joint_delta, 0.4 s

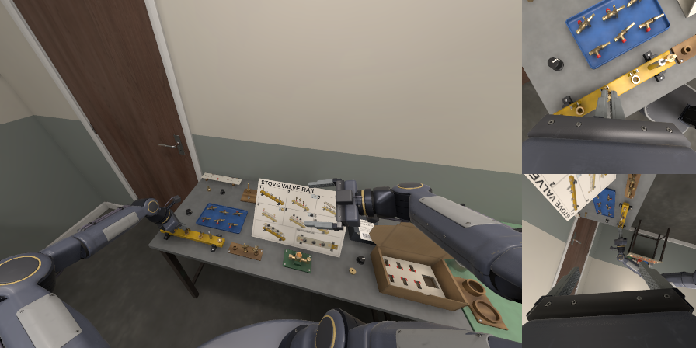R joints 34 -16 0 120 51 72 46, 355 -236 417, 54 72 -43, -84 40 -36, 110. L joints 38 63 49 75 -53 52 -44, 609 228 94, 20 -34 -92, -87 -49 0, 5. Torso joints 572. Base. Head -13 39. Camera 56 -19 798, 76 -17 -62, -22 -97 0

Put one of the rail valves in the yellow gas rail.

L502499500505499493501519 B500500500
